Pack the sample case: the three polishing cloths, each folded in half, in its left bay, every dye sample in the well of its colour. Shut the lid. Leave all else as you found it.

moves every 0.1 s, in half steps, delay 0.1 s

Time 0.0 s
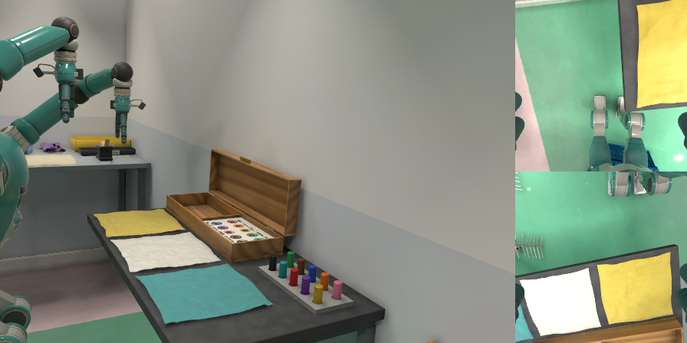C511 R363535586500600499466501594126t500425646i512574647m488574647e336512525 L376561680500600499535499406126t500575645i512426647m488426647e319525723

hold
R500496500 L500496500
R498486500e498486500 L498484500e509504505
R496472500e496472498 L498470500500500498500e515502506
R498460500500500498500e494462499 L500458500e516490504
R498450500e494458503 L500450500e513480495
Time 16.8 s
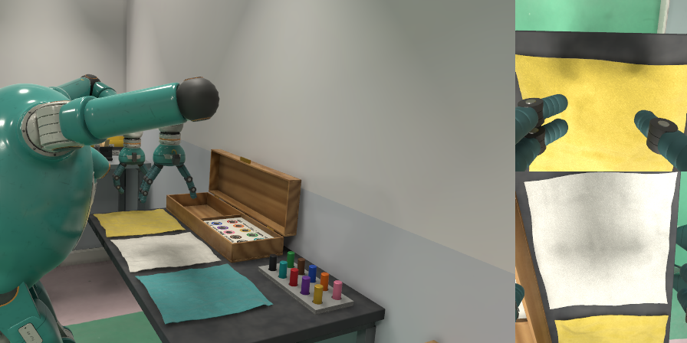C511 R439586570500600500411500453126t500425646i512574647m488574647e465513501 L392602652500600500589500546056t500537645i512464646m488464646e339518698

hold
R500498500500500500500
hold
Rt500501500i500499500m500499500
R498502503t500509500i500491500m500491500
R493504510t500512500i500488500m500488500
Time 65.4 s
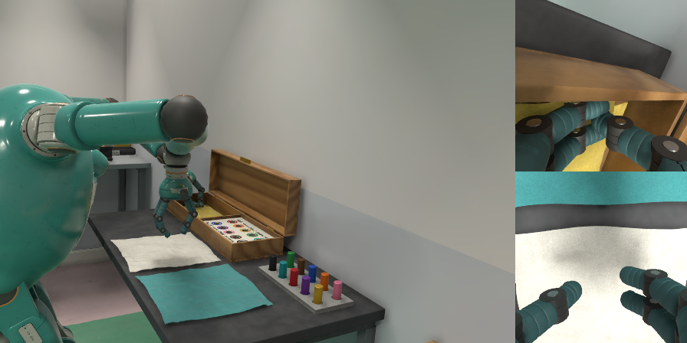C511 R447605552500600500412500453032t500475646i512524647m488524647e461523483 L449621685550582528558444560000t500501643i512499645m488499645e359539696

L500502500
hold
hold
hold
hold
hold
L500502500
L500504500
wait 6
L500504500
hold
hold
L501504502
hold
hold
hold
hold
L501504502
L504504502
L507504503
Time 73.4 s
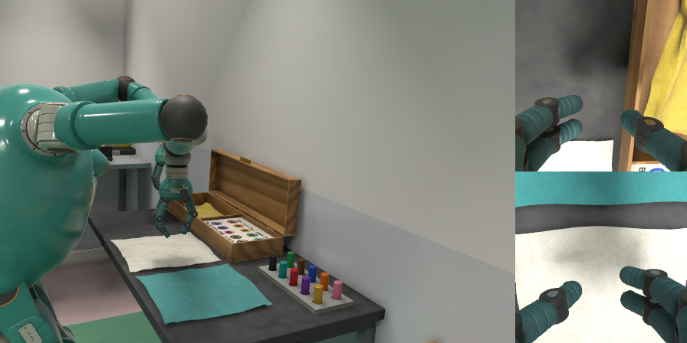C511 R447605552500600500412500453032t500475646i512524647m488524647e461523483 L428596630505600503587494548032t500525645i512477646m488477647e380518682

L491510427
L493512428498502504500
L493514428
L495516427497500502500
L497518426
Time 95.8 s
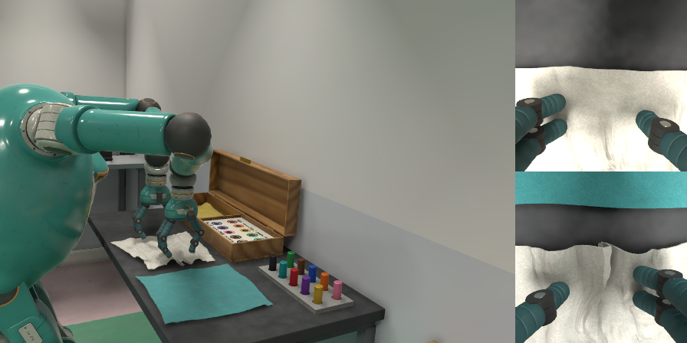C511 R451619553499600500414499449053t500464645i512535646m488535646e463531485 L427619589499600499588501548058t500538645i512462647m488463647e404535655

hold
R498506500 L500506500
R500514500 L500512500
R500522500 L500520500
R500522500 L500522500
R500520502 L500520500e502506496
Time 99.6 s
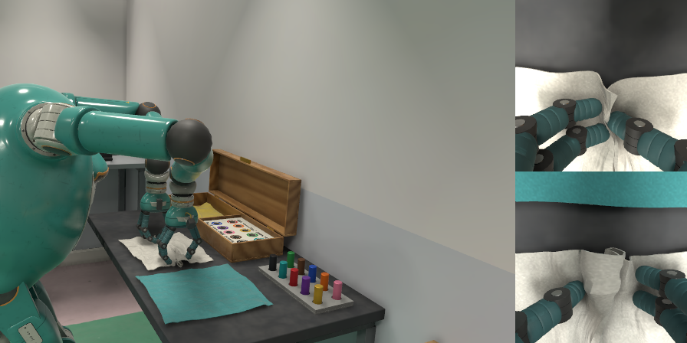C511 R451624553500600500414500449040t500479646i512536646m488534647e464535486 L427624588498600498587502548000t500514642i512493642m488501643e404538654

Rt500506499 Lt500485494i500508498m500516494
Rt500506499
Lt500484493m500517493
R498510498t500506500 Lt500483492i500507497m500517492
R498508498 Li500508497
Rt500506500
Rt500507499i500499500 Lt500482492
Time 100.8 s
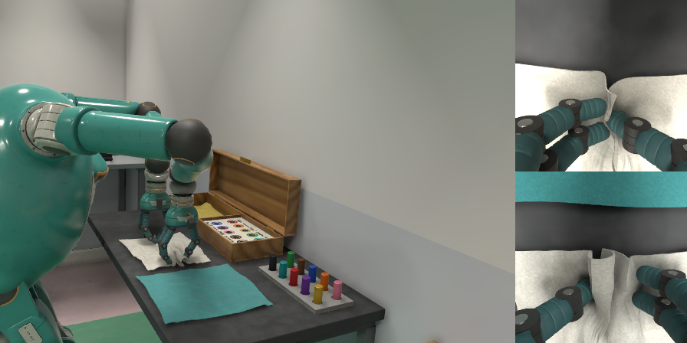C511 R451624553501600500414501449030t500488647i512537647m488534647e464535486 L427624588498600498587502548000t500514643i512496642m488501645e404538654

Rt500508499i500499500
Rt500509498
Rt500509498 Li500507497
Rt500512494i500492499m500492499
Rt500519489i500485498m500484497
Rt500524485i500479496m500479495
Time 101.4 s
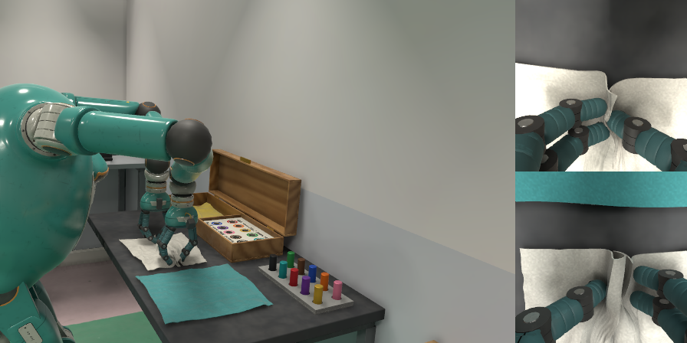C511 R450624553499600499414499449011t500502642i512532645m488529646e464535486 L427624588499600498587502548000t500513643i512497642m488501645e404538654

Rt500517489m500482495
Rt500510494i500483496m500487496 Li500507496
Rm500486496
Rt500510494i500482496m500484496
Rm500484495
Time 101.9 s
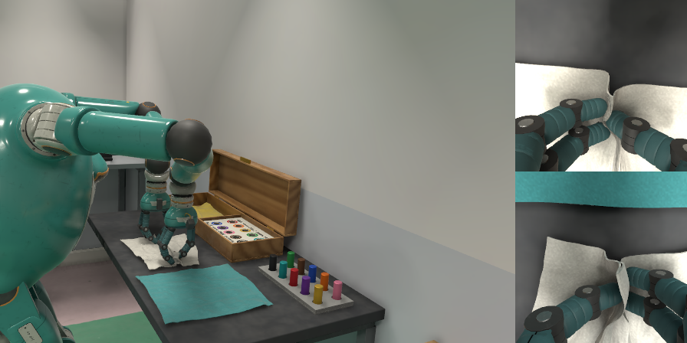C511 R450624553499600499414499449000t500509639i512526645m488523645e464535486 L427624588499600498587502548000t500513643i512497642m488501645e404538654

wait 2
R500502500 L502504502
R500498500 L502498502
R500490500m500483495 L500490502
R500480500t500512492i500484495 L500482502502500500500i500507497
R500472500500502498500 L500472500m500518490
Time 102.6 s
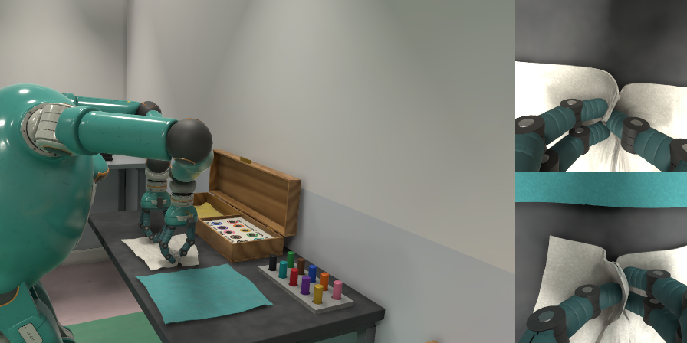C511 R451622553499600500414499449000t500509640i512525646m488524646e463534486 L427622589499600499587502549000t500512642i512497642m488501645e404536655

R500468500e498476498 L498468500
R500468502 L498468502t500482491
R500468504500502500500 L500468504500500500500
R500468504 L500468504
R502468502 L500468504502500498500
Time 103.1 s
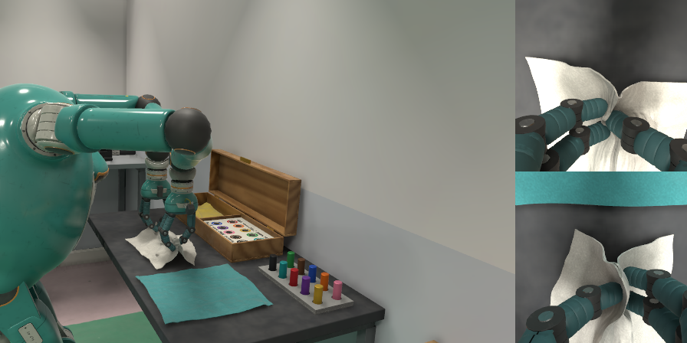C511 R451613553500600500413500450000t500509640i512525646m488523646e463528485 L427613589499600499587501548000t500512643i512497642m488501645e404531656

R500468502500502500500 L500468504
R500470504 L500468504
R502470506 L500468504
R502470506 L498470504
R502468506 L500470506
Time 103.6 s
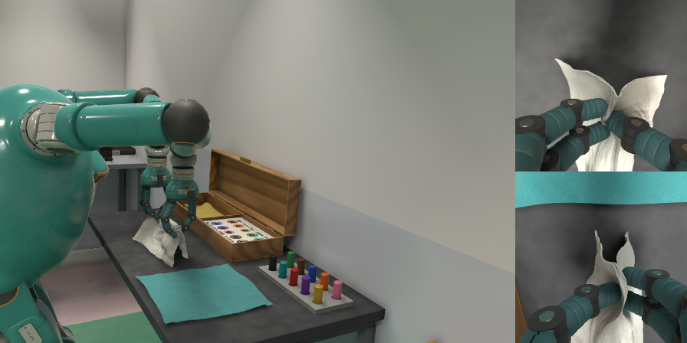C511 R451604555501600500413500451000t500509640i512524646m488523646e462524484 L427604590500600500587500549000t500512643i512497642m488501645e402525657

R502468506 L500470508
R502470508m500482494 L502470508
R503470512 L503470510
R503470512i500484495e501482510 L503468512
R503470514e501482510 L501470514
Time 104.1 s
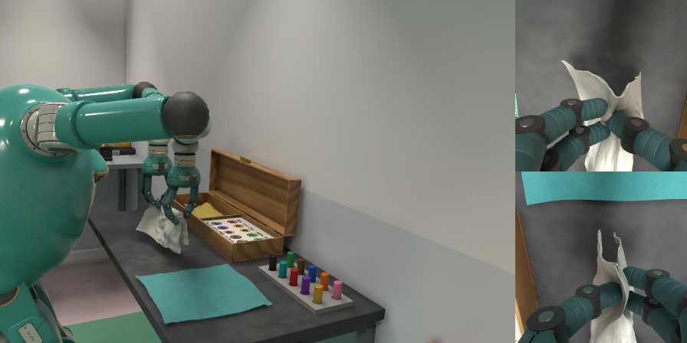C511 R452596557501600500413500451000t500509640i512525646m488523646e462520485 L427595593500600500587500549000t500512643i512497642m488501645e400520660

R505472514e501486510 L503470514
R505472514 L503470516
R505472516 L503472516
R505472518 L503472516
R505474516 L503474514
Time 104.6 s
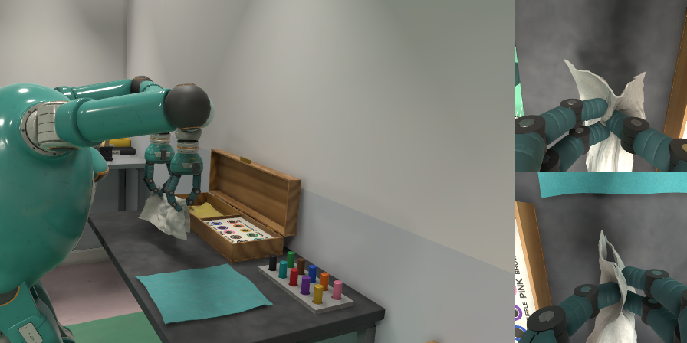C511 R453588561500600500413500452000t500508640i512524646m488523646e462517488 L428587597500600500587500549000t500512643i512497642m488501645e397516663

R505480512 L503478514
R502484508 L503486510
R502490506 L502492506
L500496502
L500498502
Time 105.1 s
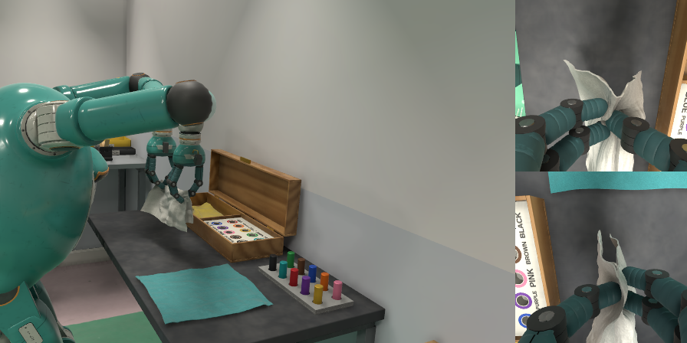C511 R454584564501600500413500452000t500508640i512524646m488523647e462515490 L429583599500600500587500549000t500512643i512497642m488501645e395514665

hold
hold
hold
Rm500482493
hold
hold
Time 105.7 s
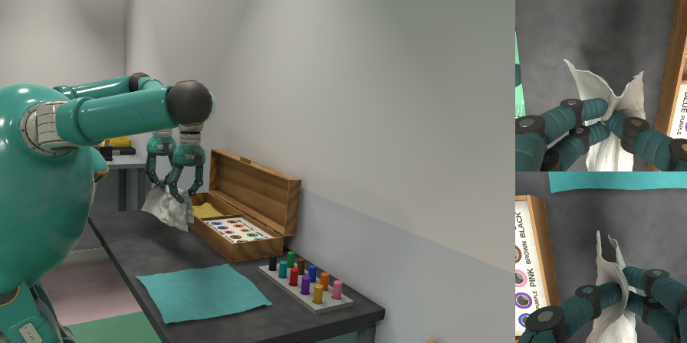C511 R454584564501600500413500451000t500508640i512524646m488523646e462515490 L429583599500600500587500549000t500512643i512497642m488501645e395514665

E502498
E518487
E545467
E571449
E580441
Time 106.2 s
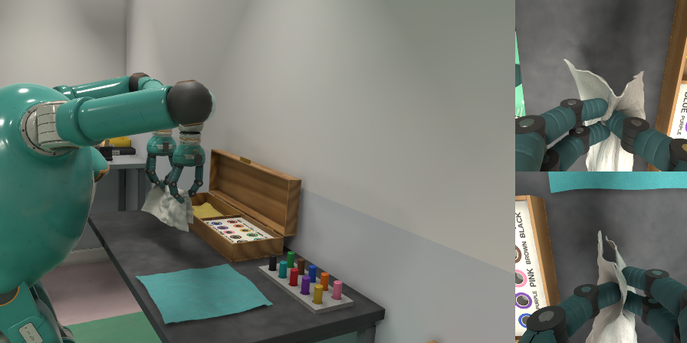C511 R454584564500600500413500451000t500508640i512524646m488523646e462515490 L429583599500600500587500549000t500512643i512497642m488501645e395514665

L500500500 E567451
hold
hold
hold
hold
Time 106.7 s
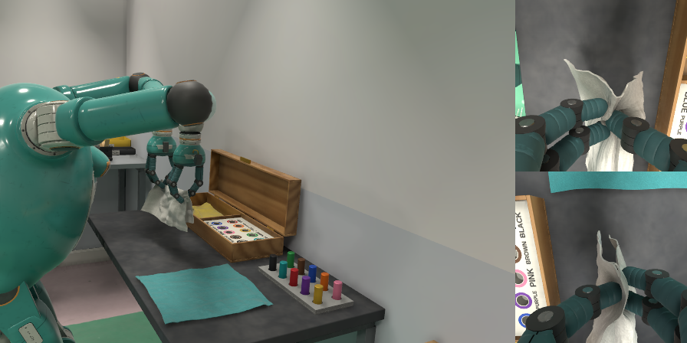C511 R454584564500600500413500451000t500509640i512525646m488523646e462515490 L429583599500600500587500549000t500512643i512497642m488501645e395514665

hold
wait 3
R499500504 L499500504
R495502509 L495502509501500498500
R492502516 L490504518
R488504523 L487506525
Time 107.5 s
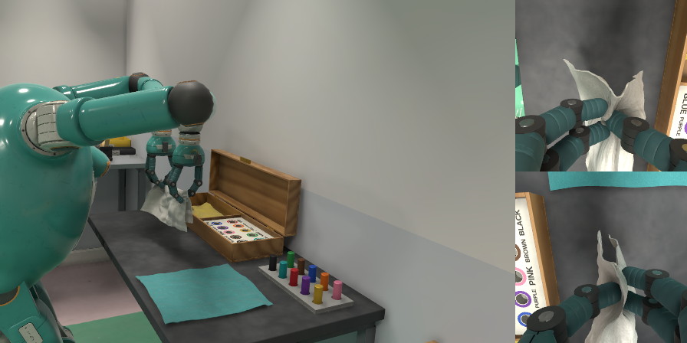C511 R453584565500600500413500451000t500508640i512524646m488523646e463516492 L428584601501600500587499548000t500512643i512497642m488501645e394514666

R485506531501500498500 L485508531
R484508535 L482508534
R483508537503500499500 L481508536503500499500
R483506537 L483508537e474494527
R483506537501500498500e509500543 L483508537
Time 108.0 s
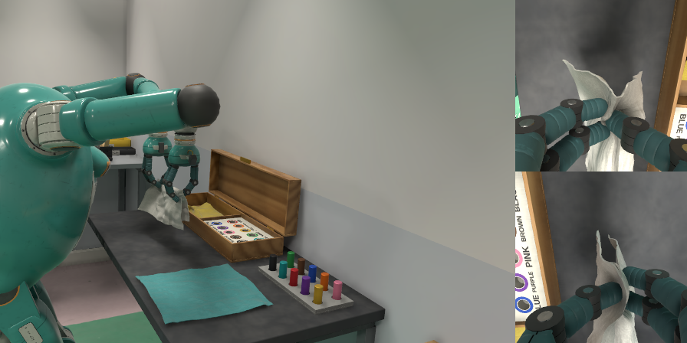C511 R449586575502600501413502451000t500509640i512525646m488523646e466517503 L423586610501600501587498548000t500512643i512497642m488501645e388514674

R483508537e506498544 L483508538
R483508537501500498500e505500542 L483510538501500498500
R483506537 L483508537
R484510535 L483510537
R485506537503500499500 L485508537
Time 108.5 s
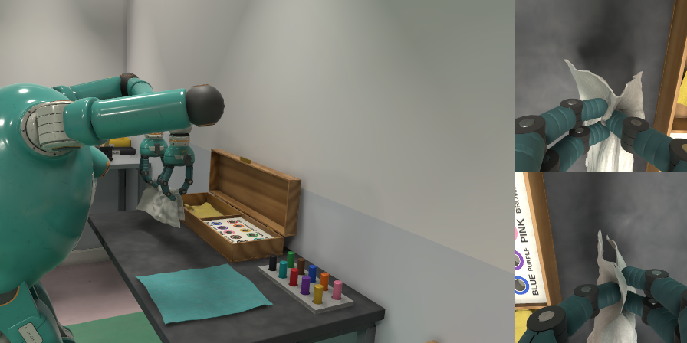C511 R444588585503600501413503451000t500508640i512524646m488523646e467518515 L419588620502600501587497548000t500512643i512497642m488501645e379515682

R485508537 L485510537501500498500
R485508537501500498500 L485510539
R485508539501500498500 L484508541503500499500
R484508541501500496500 L484508541503500499500
R486508542 L485508544
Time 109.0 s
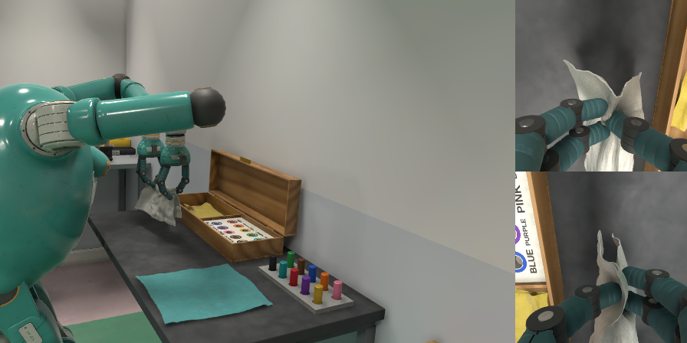C511 R440590595505600502413506451000t500509640i512524646m488523646e467520527 L414591631504600502587496548000t500512643i512497642m488501645e370516688

R483508543503500499500 L485508544501500498500
R483510543503500499500 L485510544501500498500
R485508544 L485510544e456498519
R485508544501500496500 L485510544501500498500e456496517
R486508542 L486508542503500497500
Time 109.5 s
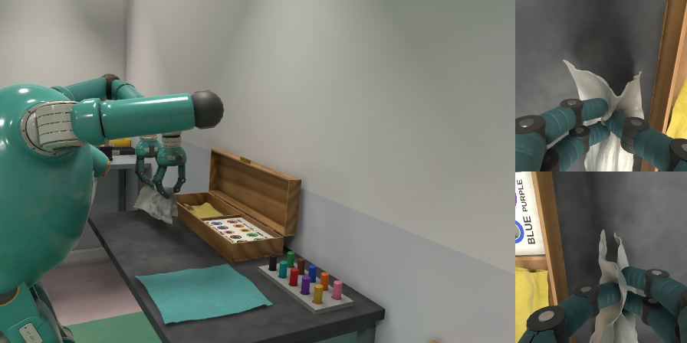C511 R436593607507600504413508452000t500508640i512524646m488523646e465522539 L410593643506600503587494548000t500512643i512497642m488501645e358516694

R485510537503500499500 L487510538
R488506534503500497500 L490508535
R490510528 L490510528501500498500
R494510525501500496500 L493508527
R499508523503500497500e491498520 L499508523501500496500
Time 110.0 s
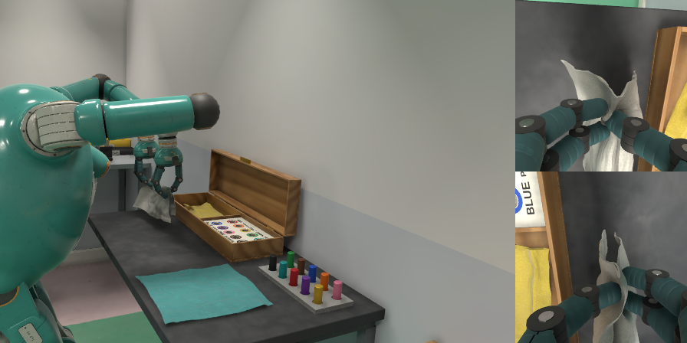C511 R433595616510599505413511452000t500508640i512524646m488523646e462524548 L407595652507600504587492548000t500512643i512497642m488501645e349518696

R505508523504500495500 L507510522504500495500
R518508523504500493500 L520510522504500495500
R528510524504500493500 L531510525502500494500
R536510525504500493500 L538510526502500494500
R542508527504500493500 L542510525504498495500
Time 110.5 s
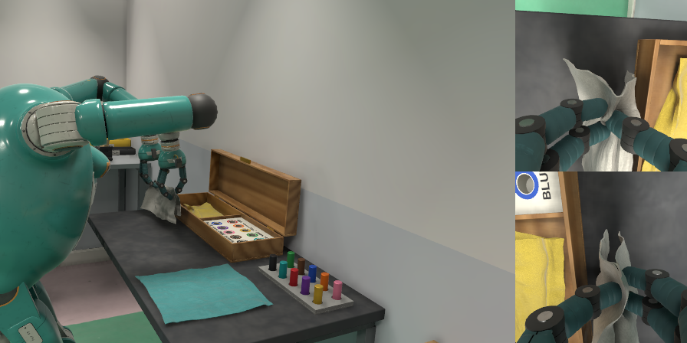C511 R439598623515598508414517452000t500508640i512524646m488523646e460524552 L413598658512599507587486548000t500512643i512497642m488501645e349520697

R540506524504500493500 L543508523504500493500
R538508524504500493500 L539508522503500492500e514502496
R537508523504500493500 L537508523503500492500
R535506520504500493500 L535508520504500495500
R534506518505500491500 L533508520504500495500
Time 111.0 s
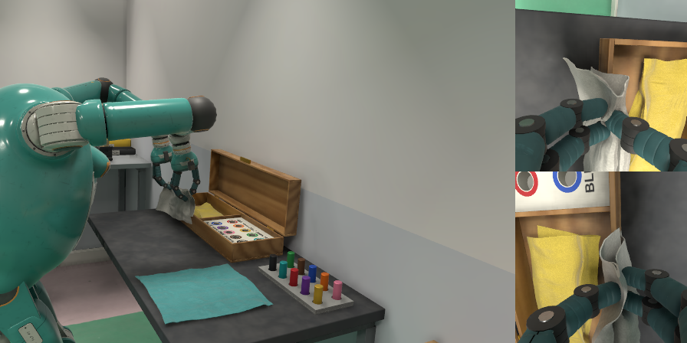C511 R449600629521597512415524453000t500508641i512524646m488523646e460526553 L424601664517598510586480548000t500512642i512497642m488501645e353521696

R536506519505500491500 L536506519504500493500
R535506520505500491500 L536508519503500492500
R535506520505500491500 L536508519503500492500
R533506520504500493500 L536508519504500493500
R534508518504500493500 L534508518504500493500
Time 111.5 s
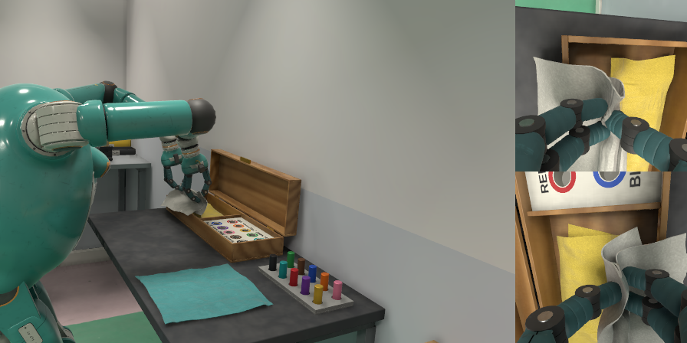C511 R459601635529594516417533454000t500509640i512524646m488523646e459528555 L434602670523596513584473547000t500512642i512497642m488501645e357524695

R534510518504502493500 L534510518502500494500
R534510518504500493500 L534512518502500494500
R534510518504500493500 L533514520504500495500e519506494
R533512520504500493500 L534512518504500495500
R528512516503500492500 L531510515502500494500
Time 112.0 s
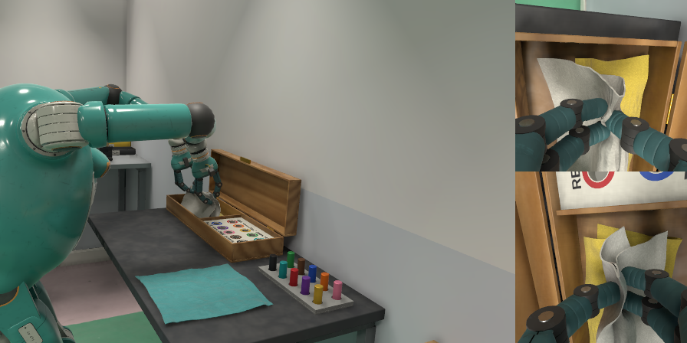C511 R468604640534592519420539456000t500508641i512524646m488522646e458531557 L443606675528595516583468546000t500512642i512497642m488501645e362527694

R523510512502500494500 L523510512502500494500
R518506510503500497500 L518508510
R513504506 L513506506
R505502504501500498500
hold
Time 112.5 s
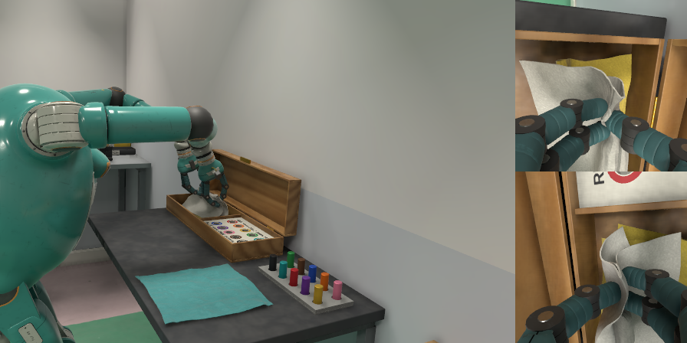C511 R473606642537591521421542456000t500508640i512524646m488523646e457533558 L448608677530594516582466546000t500512642i512497642m488501646e364529693

R500500500
hold
hold
hold
hold
R500496500499500502500 L500494500
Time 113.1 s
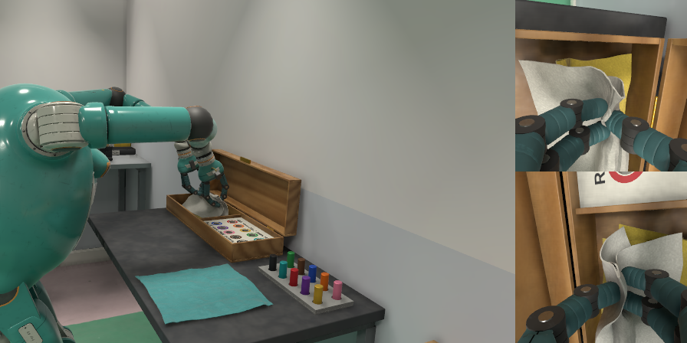C511 R473606642537590521421543456000t500508641i512524646m488522646e457533558 L447608677530594516582466546000t500512642i512497642m488501646e364529693

R500490500499500504500 L500488500499500502500
R500482500496500505500 L498482499498500506500
R498478499496500507500 L496476499496500507500
R496474499495500509500 L494470498495500509500
R494472498494500511500 L492466497494500513500
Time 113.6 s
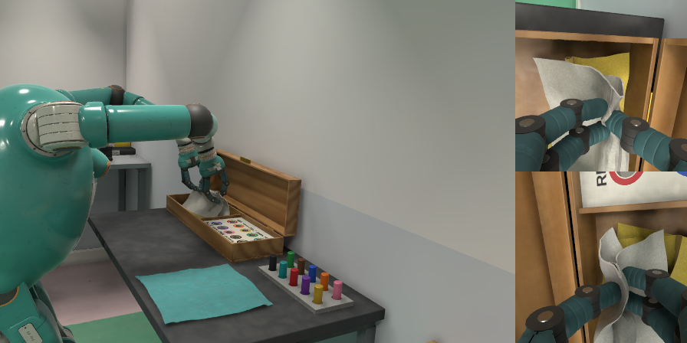C511 R472601642532593518419537455000t500509640i512524646m488523646e457530558 L447602677525596514584471547000t500512642i512497642m488501645e364526693

R493472496494500513500 L493466496494500513500
R493474496494500513500 L491470495494500511500
R491478495494500511500 L491478495494500511500
R489482496494500511500 L491482497494500513500
R489488494494500511500 L489486494494500513500
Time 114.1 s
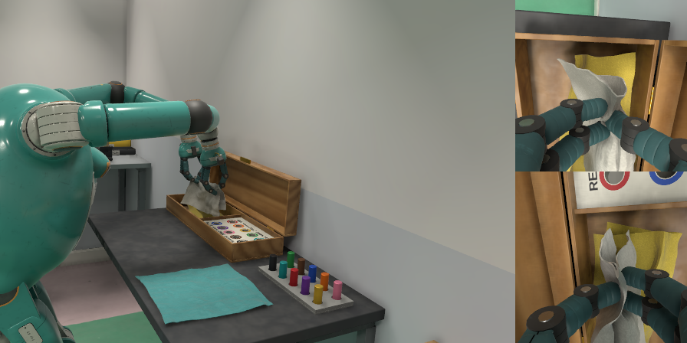C511 R470595640522597512415525453000t500508640i512524646m488522646e457528559 L444595675515599508586483548000t500512642i512497642m488501645e366523692

R487494494494500513500 L487490494494500513500
R485496493494500513500 L485494493493500515500
R482498490492500512500 L484494490493500515500
R479498487492500510500 L482494490493500515500
R477498488494500511500 L482496492493500515500
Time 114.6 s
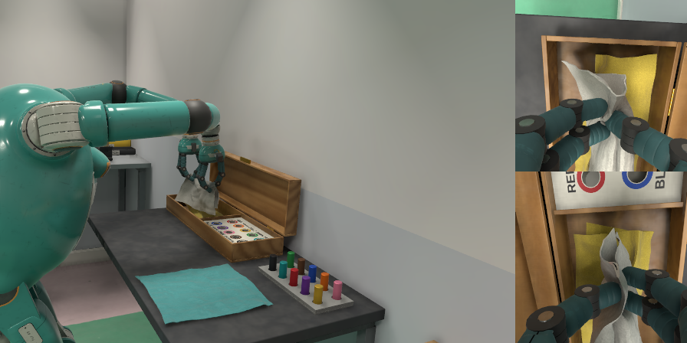C511 R465593638512599506413513452000t500509640i512524646m488523646e456528560 L440593673502600501587498548000t500512642i512497642m488501645e367522691

R477498486494500513500 L482496492492500512500
R477500486494500513500 L480496489492500512500
R479502488494500511500 L480500489493500515500
R480504489495500509500 L480502489493500515500
R480506489495500509500 L480504489493500515500e506498496
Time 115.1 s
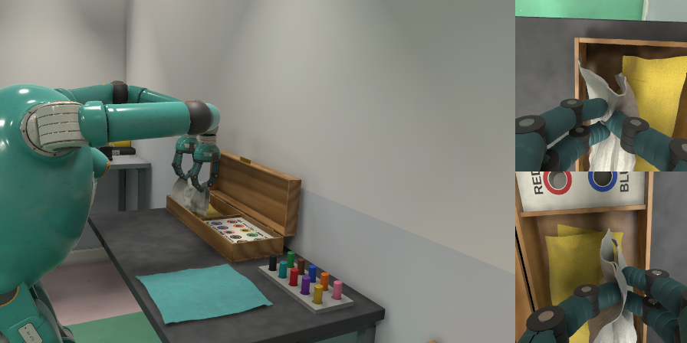C511 R459594634501600501412502452000t500508640i512524646m488523646e456529559 L434592670490599494587512548000t500512642i512497642m488501645e369523690

R480508489495500509500 L482506490493500515500
R482510490495500509500 L484508490494500513500
R486512491496500507500 L485510493495500509500
R489508494 L489508496496500507500
R492504497499500502500 L492504497
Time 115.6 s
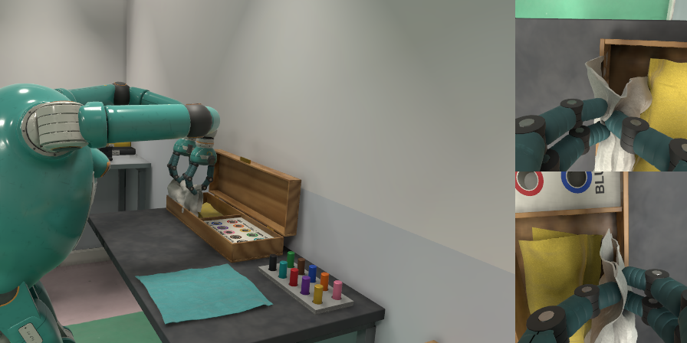C511 R454596632495600497412494452000t500509640i512524646m488523646e457531559 L430594668480597489585523547000t500512642i512497642m488501645e370524690

R496502499499500502500 L496502499499500502500
hold
R500500500
hold
hold
